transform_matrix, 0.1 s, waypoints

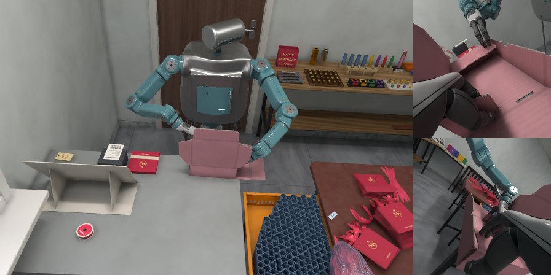R 406 -94 848, 5 26 -96, 37 89 26, 61, tips 15 10 125, 21 84 125, 5 89 125. L 524 106 797, -20 -6 -98, -3 100 -6, 0, tips 20 -32 123, 20 -44 123, 4 -44 122. Base. Camera 1774 -56 2041, -77 1 -64, -2 100 5
right matrix: -0.929 0.366 0.052 0.406 0.367 0.894 0.257 -0.094 0.047 0.258 -0.965 0.848; gripper: 0.061; thumb: 0.015 0.010 0.125; index: 0.021 0.084 0.125; middle: 0.005 0.089 0.125
left matrix: -0.980 -0.030 -0.196 0.524 -0.017 0.998 -0.064 0.106 0.197 -0.060 -0.979 0.797; gripper: 0.000; thumb: 0.020 -0.032 0.123; index: 0.020 -0.044 0.123; middle: 0.004 -0.044 0.122
base: 0.000 0.000 0.000

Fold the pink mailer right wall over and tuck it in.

right matrix: -0.994 0.107 0.014 0.446 0.108 0.972 0.211 -0.099 0.009 0.211 -0.977 0.845; gripper: 0.065; thumb: 0.016 0.007 0.124; index: 0.021 0.087 0.125; middle: 0.004 0.086 0.125
left matrix: -0.980 -0.030 -0.199 0.522 -0.018 0.998 -0.062 0.108 0.200 -0.058 -0.978 0.783; thumb: 0.017 -0.044 0.120; index: 0.020 -0.037 0.120; middle: 0.004 -0.042 0.122
